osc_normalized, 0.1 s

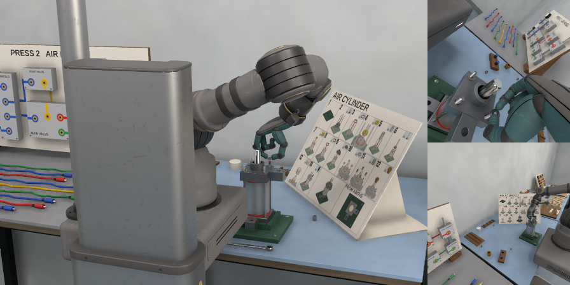R 320 -109 963, 0 0 -100, 27 96 0, 4, tips 15 26 90, 15 49 92, 5 37 53. Base. Camera -1058 -487 1414, 90 34 -27, 35 -94 -2

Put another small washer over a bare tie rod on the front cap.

[0.005, 0.000, -0.015, 0.000, 0.000, 0.000, 1.00, 0.000, 0.000, 0.000, 0.000, 0.000, 0.000, 0.000, 0.000, 0.000, 0.000, 0.000, 0.000]
